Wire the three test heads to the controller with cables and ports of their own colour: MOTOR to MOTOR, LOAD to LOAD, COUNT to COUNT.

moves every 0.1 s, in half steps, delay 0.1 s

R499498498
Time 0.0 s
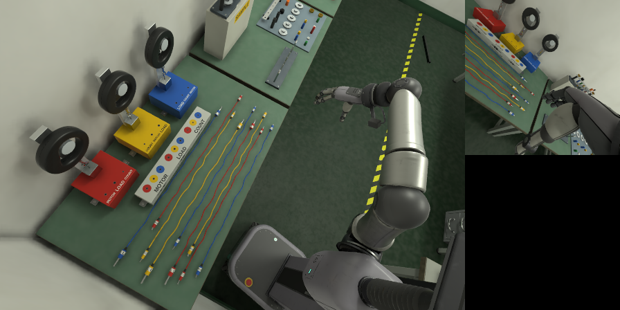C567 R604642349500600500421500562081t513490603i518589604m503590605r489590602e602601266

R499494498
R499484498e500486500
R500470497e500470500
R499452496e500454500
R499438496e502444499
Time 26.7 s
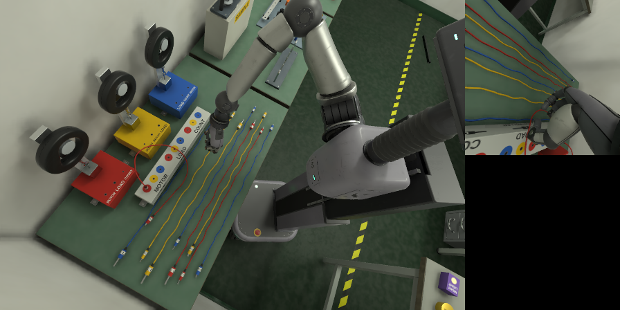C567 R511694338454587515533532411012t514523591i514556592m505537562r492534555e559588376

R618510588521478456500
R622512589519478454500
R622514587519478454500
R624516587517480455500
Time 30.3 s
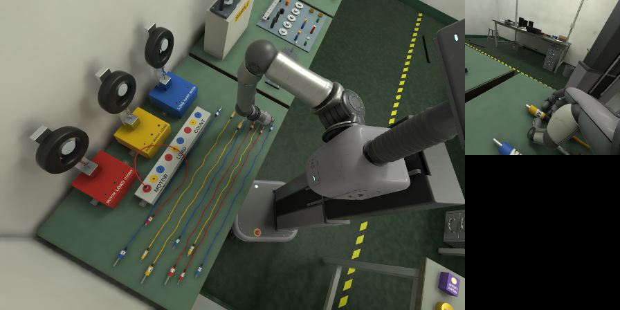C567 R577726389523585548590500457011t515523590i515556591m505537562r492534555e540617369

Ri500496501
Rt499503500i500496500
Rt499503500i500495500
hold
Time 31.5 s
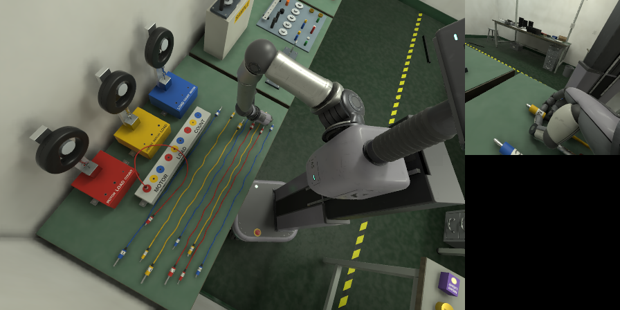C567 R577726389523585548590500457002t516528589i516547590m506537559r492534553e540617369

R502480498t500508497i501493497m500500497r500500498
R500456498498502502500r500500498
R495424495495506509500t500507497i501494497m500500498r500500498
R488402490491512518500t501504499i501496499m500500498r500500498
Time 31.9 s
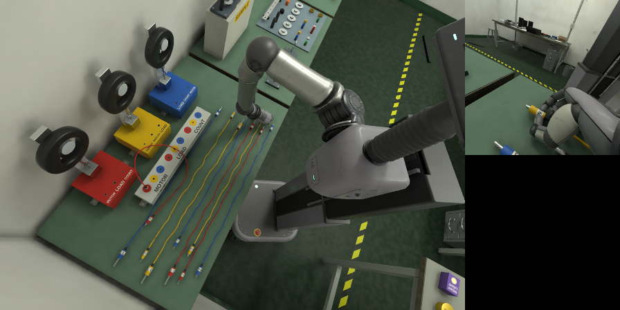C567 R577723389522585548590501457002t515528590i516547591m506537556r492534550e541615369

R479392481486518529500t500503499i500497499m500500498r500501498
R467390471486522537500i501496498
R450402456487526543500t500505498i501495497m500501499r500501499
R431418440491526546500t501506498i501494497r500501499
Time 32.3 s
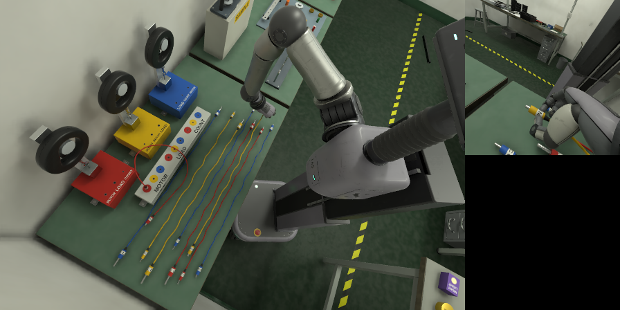C567 R573707386513591540585511448002t514527590i516547592m506537554r492535548e551595373

R415436427495528545500t501507497i501494496m500500499
R404452421502526546500t501508497i501493496m500500499r500501499
R397462418504528546500t501505498i501495497e526452463
R393466416504528548500t501504498i501496498e515462457
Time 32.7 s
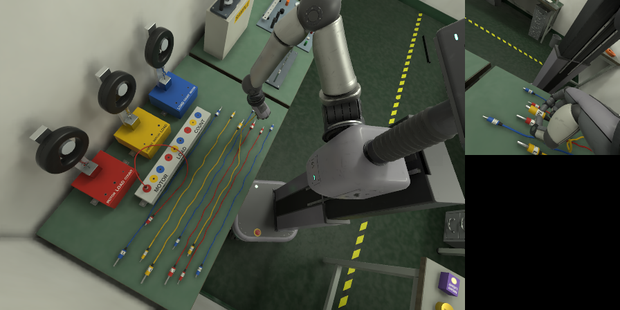C567 R560697375496592538572529437002t514528590i515547591m506538553r492536547e563581372

R391472419504528548500e507468454
R390476423504526548500t501506498i501495497e500476453
R389480429504526548500t501507497i501494496e490484451
R386484434502526548500t501508497i501493496e483490448
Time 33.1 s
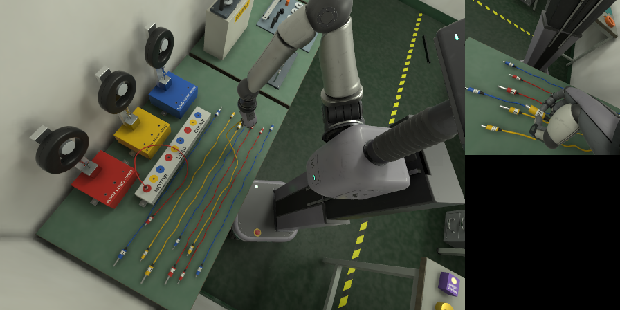C567 R542693363479588542552547428002t515528590i516547591m506538553r492536547e565575365

R384490438502526548500t501508496i502492496
R383496440502526548500
R382500438500526547500
R384500434498526547500t501508497
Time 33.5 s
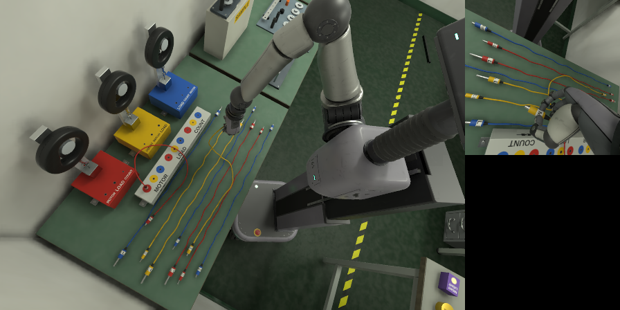C567 R524691355464580548528558424002t515528590i518547591m506538553r492536547e561574356

R384500426492526548500
R387500417488524549500
R391500407484522547500
R394500400479520546500
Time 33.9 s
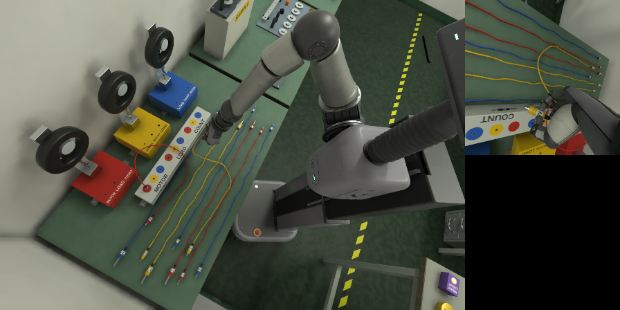C567 R505691344452571551502559419002t514528590i518547591m506538553r492536547e555577346

R398498397475516545500
R402496397471512545500
R407490404466506542500
R411484413464498540500e464550542
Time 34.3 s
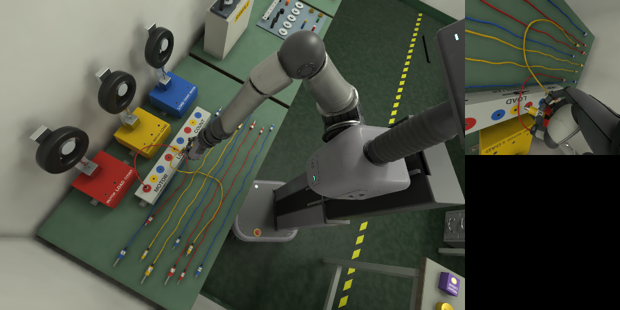C567 R489691328440565547482546413002t514528590i518547591m506538553r492536547e550583338

R417478427461490537500e466554577
R423474438461484535500
R428472447459480533500t503508496
R429472453461480533500
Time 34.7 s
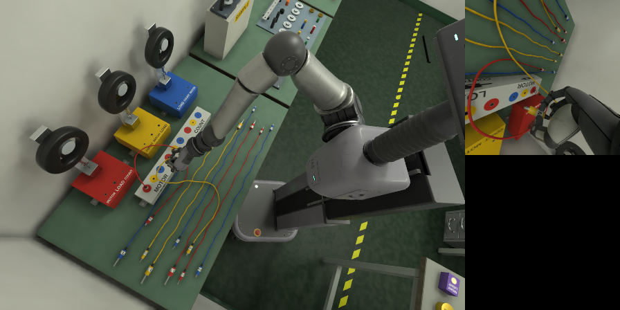C567 R476688315426560531479524405002t514528590i518547591m506538553r492536547e544590345

R432476457465486534500
R434482458473494533500
R447490462480500528500
R463496470487504518500t502507497i499493496
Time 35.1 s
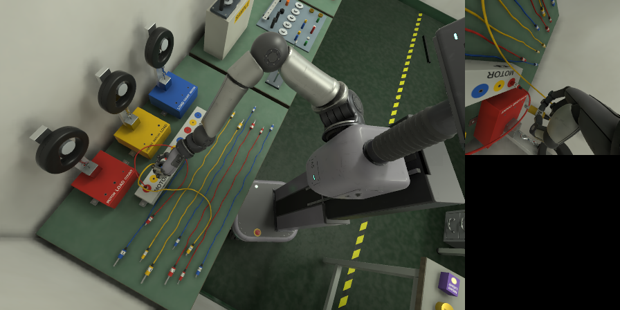C567 R464684308415550516483503401002t515528590i518547591m506538553r492536547e540602357

R478498479t502504499i499496498
R490498489497502507500t501503499i499497498
Rm500500501r500500501
hold
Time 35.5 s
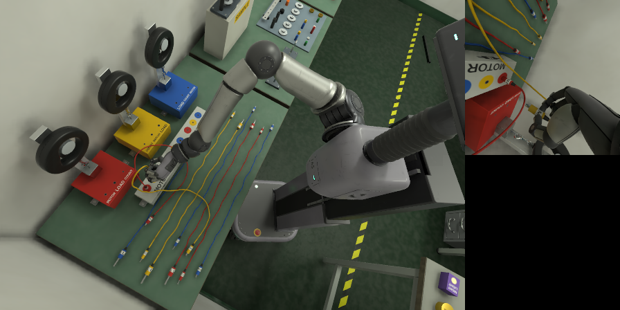C567 R460684305412546515482498402003t516528590i516548591m506538553r492536547e538607356

hold
hold
R502516498500500502500
R502536498503500504500
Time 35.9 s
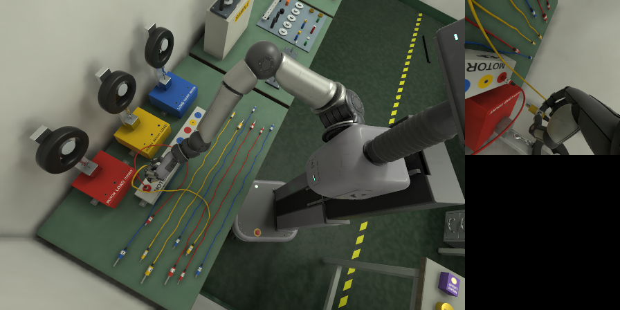C567 R460684305412545515482498402003t516528590i516548591m506538553r492536548e538607356

R502554498503500506500e485550496
R502564498503500506500e485556494
R502568498503498506500
R502566500503498506500
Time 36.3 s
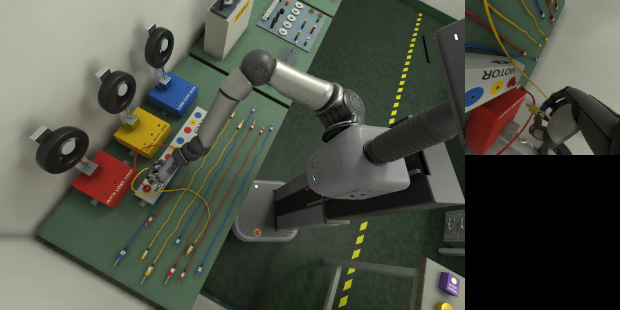C567 R460692305411543516482499402003t516528590i516548591m506538553r492536548e536613355

R502558500
R502550498503500504500
R502540498
R502530498
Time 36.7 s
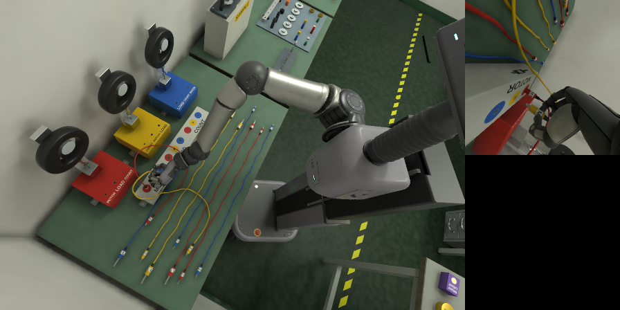C567 R460701305410540516482500402003t516528590i516548591m506538553r492536548e535621354

hold
R502508500
hold
hold
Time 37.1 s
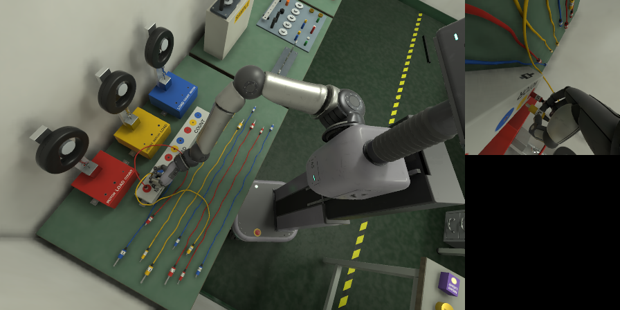C567 R460704305410540516482500402003t516528590i516548591m506538553r492536548e534624352

hold
hold
R502500498
R502502498502500500500
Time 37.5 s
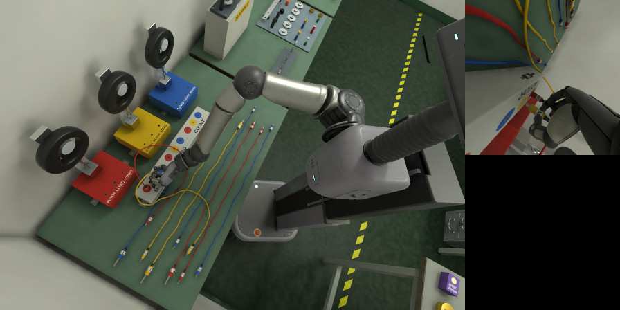C567 R460704305410540516482500402003t516528590i516548591m506538553r492536548e534624353

R502506498
R502510500
R502512500502500500500
R502514500t499503499
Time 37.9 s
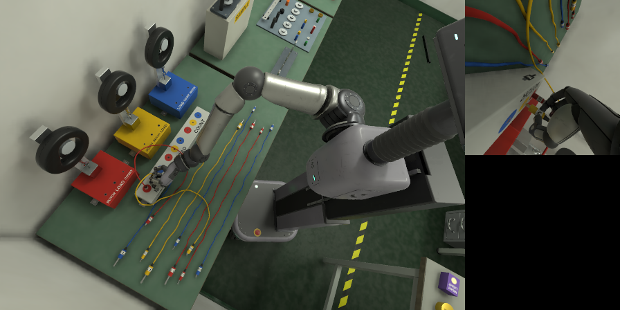C567 R460705305410540516482501402003t516528590i516548591m506538553r492536548e534625352

R502514500
hold
Rt500504498
Rt501505498i501495498
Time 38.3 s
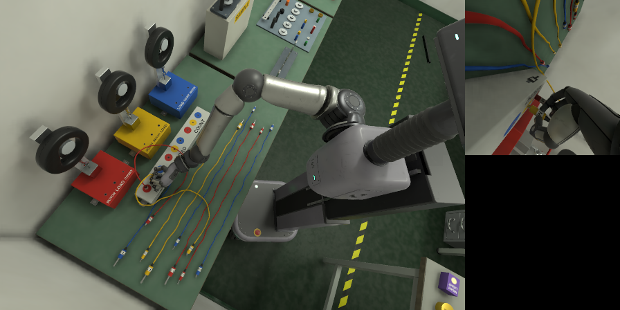C567 R460707305410540517482501402003t514527590i516548591m506538553r492536548e534626351

Rt501506498i501494498
Ri501493497m500500499r500500499
Rt501507497
R502504502t502511495i502490494
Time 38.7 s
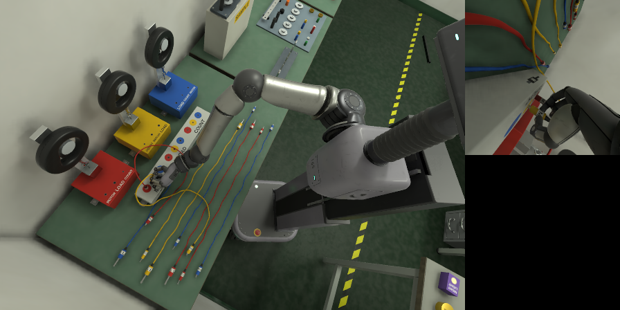C567 R460707305410540517482501402002t514528590i515547591m506538553r492536547e534627351

R500508502t503518490i504484489m500500501r500500501
R501514504t504522486i505480484
R501520506i505479483
R503524508t504522486i505478483m500500499r500500499
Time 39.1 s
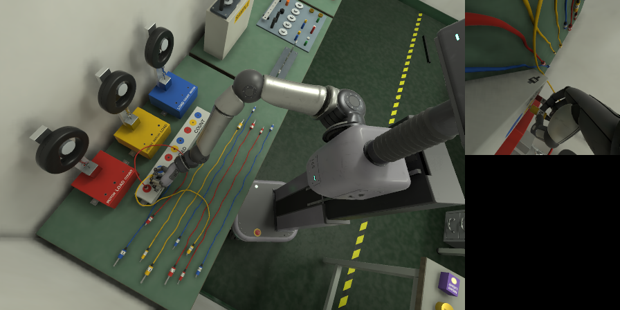C567 R460707305410540517482501402000t514530589i515548591m506538554r492536548e534627351

R503528508
R504530510
hold
R505522507
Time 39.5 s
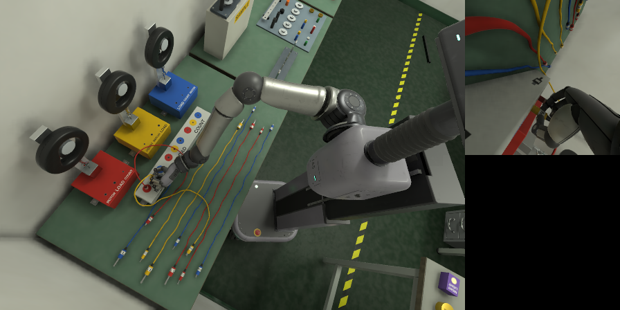C567 R460709306409539516482500402000t513531589i515548591m506538553r492536547e534629351

R505512503
R504500499
R504498499
hold
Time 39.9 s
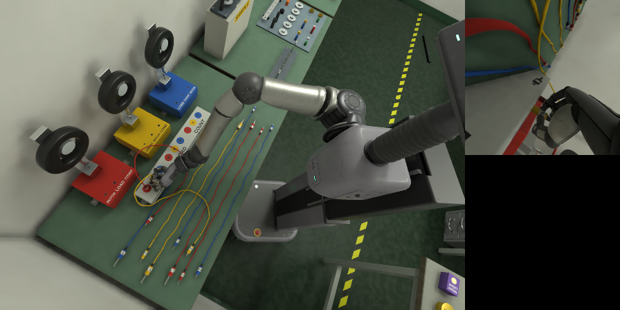C567 R460709306410540517482500402000t513531589i515548592m506538552r492536547e534629351

hold
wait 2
R502500500t502512494i503487493
R502498500t499500500i500499500
R502496500t500499500i500501500
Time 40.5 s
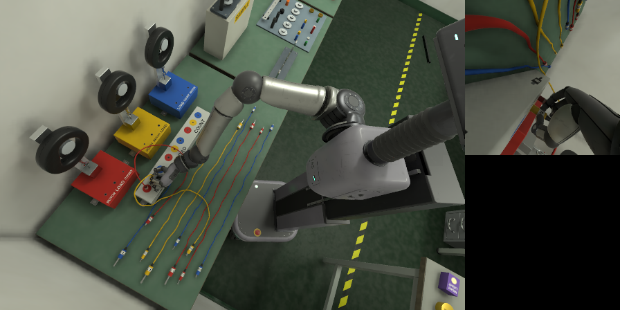C567 R460709306410540517482501402000t514530589i515548592m506538552r492536547e534628351

R504492497t500498499i500502499e501496506
R513480496t500497499i500503499e501484508
R525464494t500493500i499506499m500499502r500499502e505466515
R539442493t500494501i499506500m500499506r500499504
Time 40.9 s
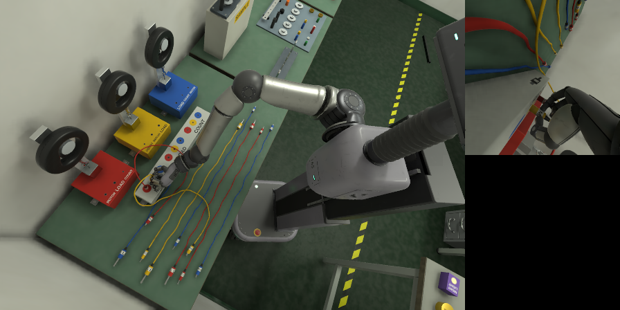C567 R460708305410540517482501402005t514527589i515551592m506538552r492536547e534627352

R550430496502500498500t501497501m500498506r500499505
R565430512506496487500i500501500m500499506r500499505
R581440533512492472500m500500504r500499504
R590456552516488461500r500499503
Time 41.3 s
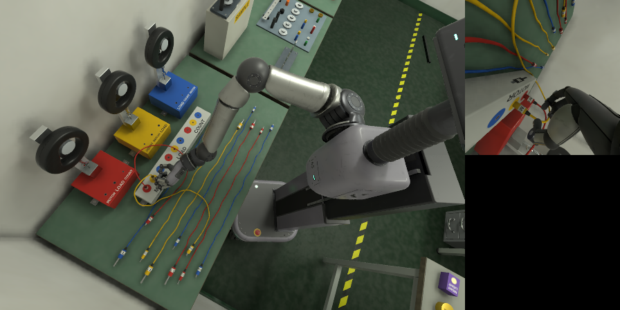C567 R467699305411542517483502402011t514522590i514557592m506536559r492534552e535617354

R591470562517486455500m500501502r500500502
R592482566518486450500
R590486566518486450500
R590490568520486448500
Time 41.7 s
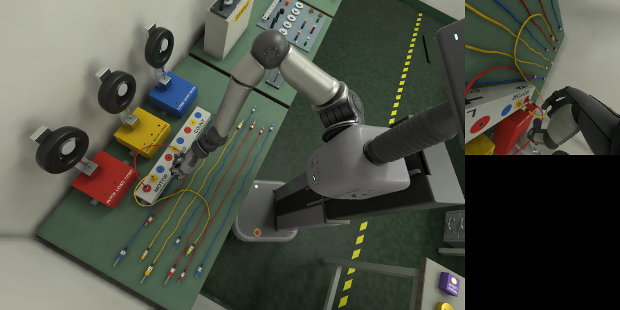C567 R481694314420558515491513401012t514522590i514557591m506537562r492534555e542601362

R592492568520484450500
R596494567520482450500
R600496567518482450500
R604498566518480450500
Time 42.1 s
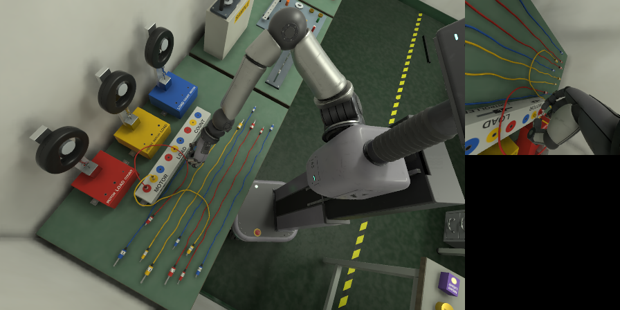C567 R495693324437576516504524403012t514522590i514557591m506537562r492534555e551593370

R608500563518478452500
R614504562518476452500e544480531
R618506562519474454500e538480524
R624508561519474454500e534482519
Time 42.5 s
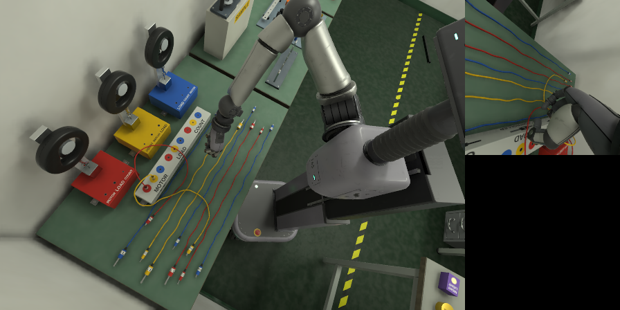C567 R512694334455588517522530407012t514522590i514557591m506537562r492534555e559589377

R628510560519472454500e529486515
R631514559519472454500
R633516559517470455500
R637516556517470455500
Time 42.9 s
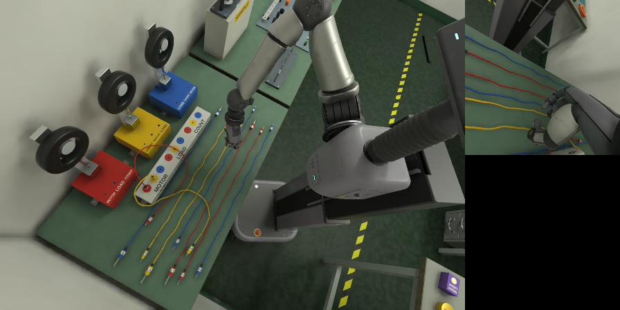C567 R532695344474594521542531415012t514522590i514557591m506537562r492534555e564586380

R639518556515468455500
R641518556515468457500
R639518554515468457500
R636522552515468457500
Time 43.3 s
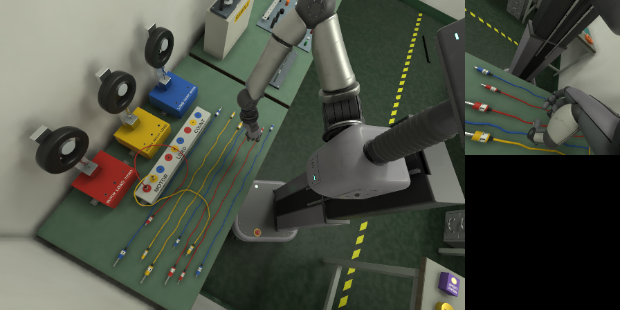C567 R554698353493596526562525425012t514522590i514557591m506537562r492534555e565586381

R628528550517468457500
R609542545517470457500
R585556537517472457500
R553570528517476459500
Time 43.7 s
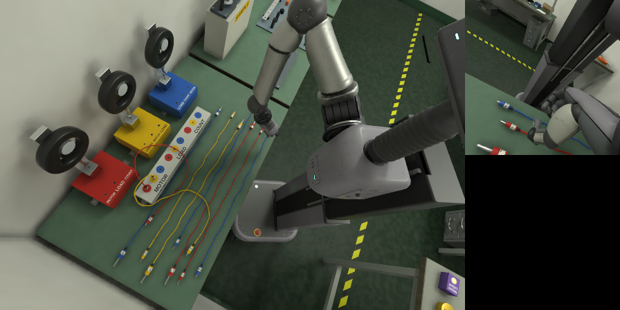C567 R574703361509594534578515439012t514522590i514557591m506537562r492534555e559589377

R529576517516478463500
R514566510514484471500
R509548503509488482500
R504528499505494491500
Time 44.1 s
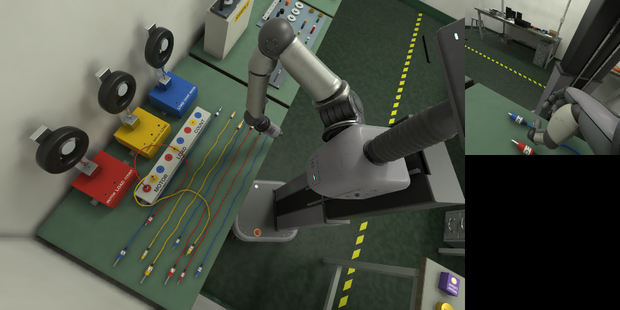C567 R581713365523587544587502450012t514522590i514557591m506537562r492534555e545604371

hold
hold
hold
hold
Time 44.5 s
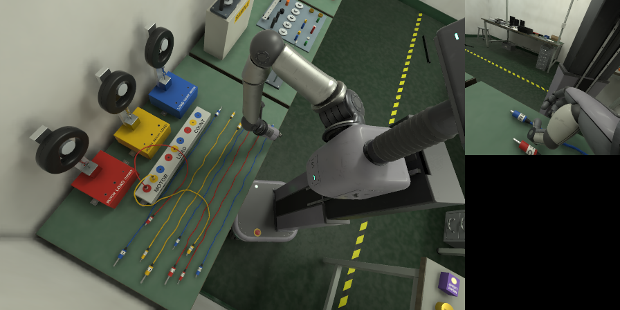C567 R582717366525585546588500452012t514522590i514557591m506537562r492534555e542609369

R510514513500496500500
R516528526500492500500
R520540533502490500500
R517542532502490500500
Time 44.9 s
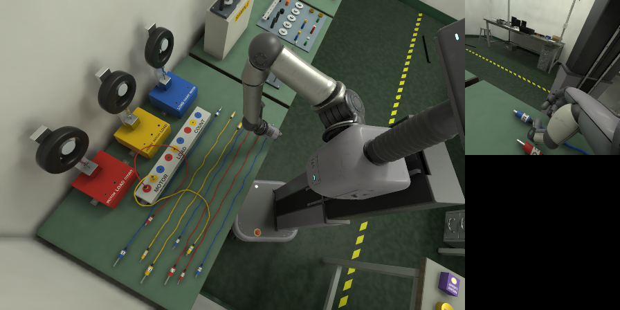C567 R583719368525585547589500454012t514522590i514557591m506537562r492534555e541611369

R514538522
R511532514
hold
hold
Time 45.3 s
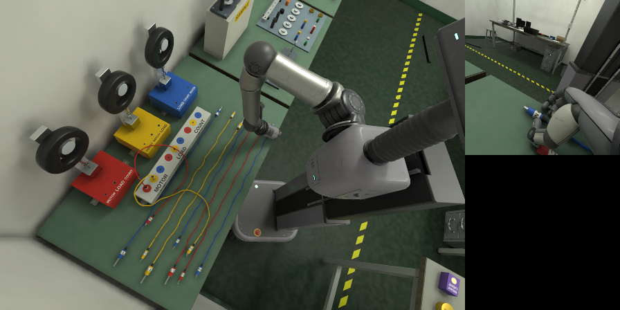C567 R585725372523584548590500457012t514523590i514557591m506537562r492534555e540618368

R500504500
hold
Rt500500501
Rt499500501
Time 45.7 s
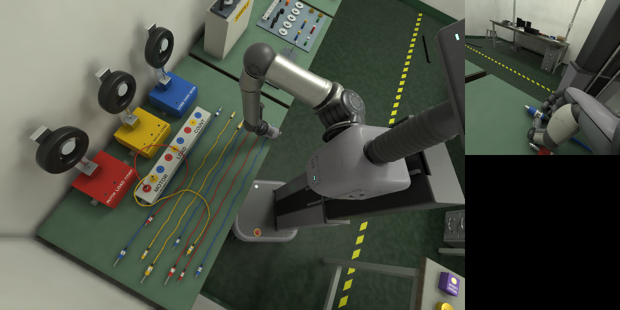C567 R585726372523584548590500457011t515523590i515556591m506537562r492534555e540619368

Rt499503501i500497501
R500502500t499504501i500496501
Ri500496501
Rt499503500i500495500
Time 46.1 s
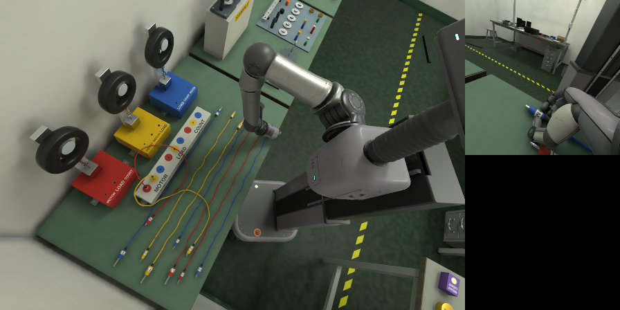C567 R585726372523584548591500457008t515524590i515554592m506537562r492534555e540619368

R500502500t499503500i500495500
Ri501495500
Rt499497500i500495500
Rt499500499i500499499
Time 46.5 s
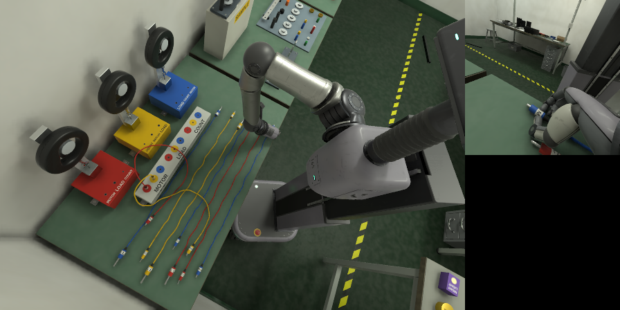C567 R585726372523584548590500457004t515527590i515549592m506537562r492534555e540618368

Rt500504498i501496497m500500498r500500499
Rt500508497i501493496m500500497r500500497
Rt500509497
Ri501493497m500500497
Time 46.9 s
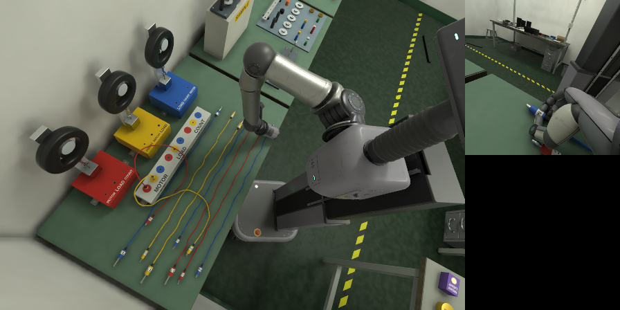C567 R585726372523584548590500457002t515527589i516547590m506537560r492534553e540619368

Rr500500498
R502496498t501509497i502492496m500500497r500500498
R502478498r500500498
R500454498498502502500
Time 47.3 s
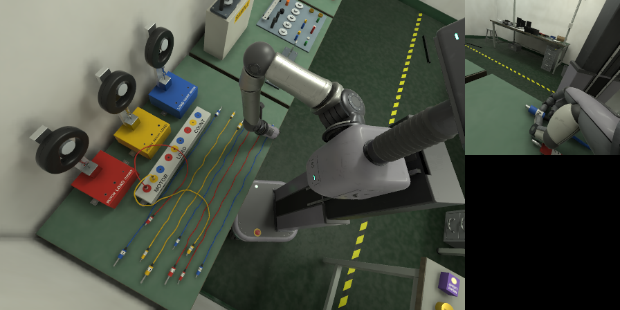C567 R585726372523584548590500457002t515528590i517547591m506537557r492534551e540619368

R493424495494506511500t500506498i499494497m500500498r500500498
R487404492489512520500t500503499i498497498m500500498
R475394486486520529500t501503499m500500498r500501498
R462394478484524535500i500496498m500501499
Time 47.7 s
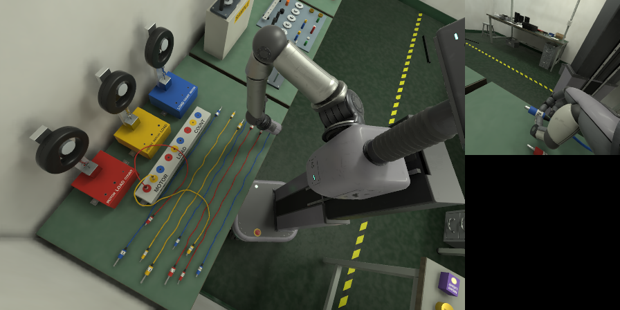C567 R583715372519587545589504454002t514527590i516547591m506537555r492534549e544607371

R440410467484528537500t501505498i501495498m500501499
R420430458486530539500t501506497i501494497r500501499
R398452450488534538500t501507497i501493497m500500499
R383468444490534538500t501508497i502492496
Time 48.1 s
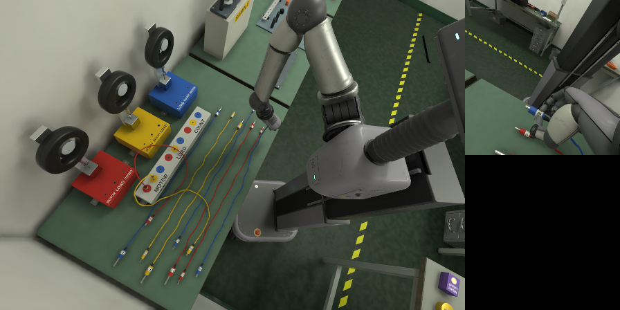C567 R574702367507593535579516441002t514527590i515547591m506538553r492536547e560588378

R372478440490536540500t501507497i502493496
R368482439490536540500t500504499i500496498
R368482439490536540500t501505498
R368482439490536540500t501506497i500495497
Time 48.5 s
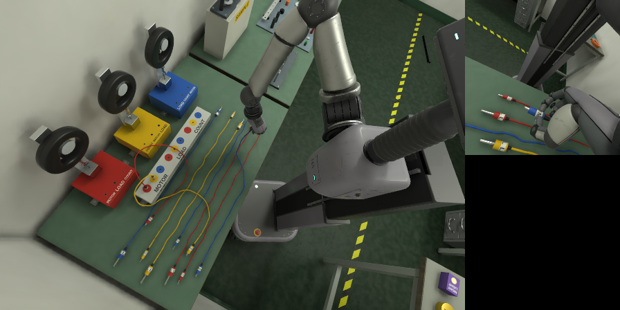C567 R554698358493595531561528426002t514527590i516547592m506538553r492536547e566584380

R368484439490536540500t501507497i501493496
R370484436490536540500t501508496
R370484436488536540500t501509496i502492495
R370484436488534540500
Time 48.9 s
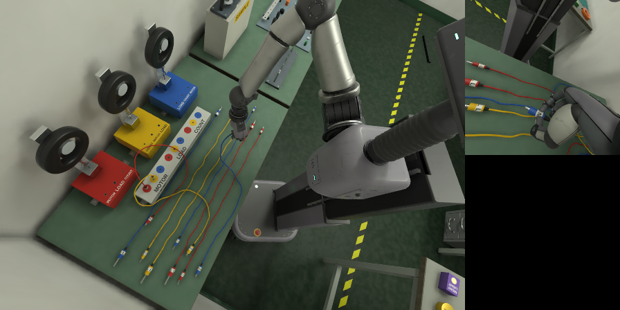C567 R533696349479594529539535415002t513528590i515547591m506538553r492536547e564584378

R372484436488534540500
R372484436489532542500
R374484436487530543500
R376482437485528545500
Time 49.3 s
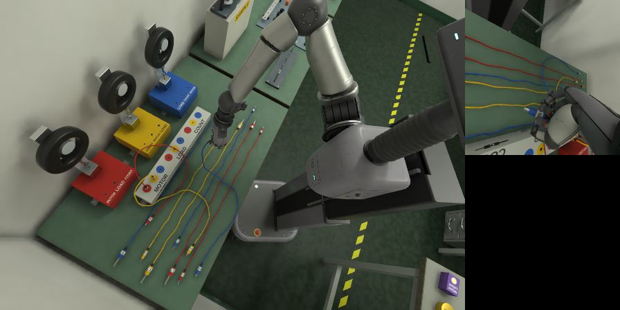C567 R513693339465589528516536408002t513528590i518546591m506538553r492536547e559585373

R380482439483526545500
R385480440484522547500
R393480441482518548500
R401480443480512550500
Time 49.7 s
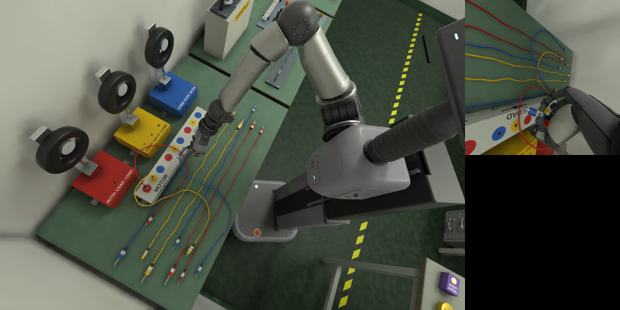C567 R494690330449581527495529404002t512528590i518546591m506538553r492536547e553587366

R415478449478504550500e473542507
R426478456478498550500e478552526
R432478459478494550500e480562536
R435480460480496548500e479566532
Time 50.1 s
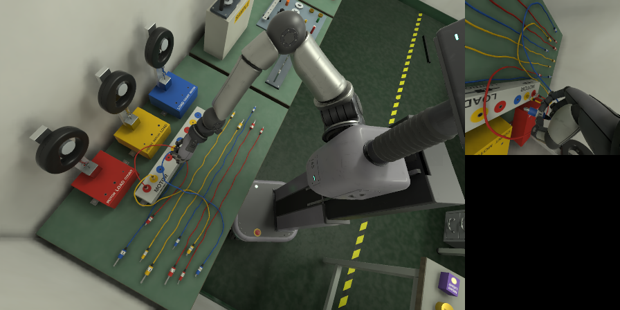C567 R479687322430568520487515402002t512528590i518546591m506538553r492536547e548592364

R435484462481500544500e474564516
R439488463484504539500
R450494470486506529500t503507497i499493497
R464496476491506520500
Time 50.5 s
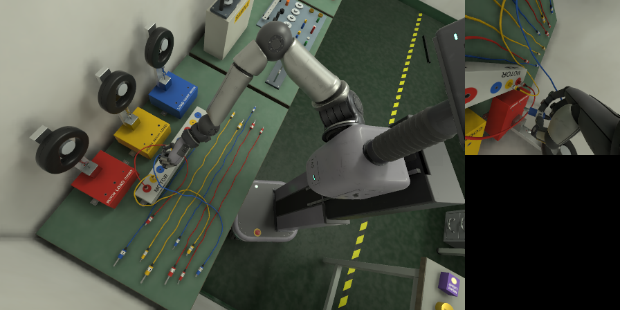C567 R469684316416552514484502401002t512528590i517546591m506538553r492536547e544602367

R479498485t503505498i500496498
R490498491497502507500t502504499i501496498
Rm500500501
Rr500500501
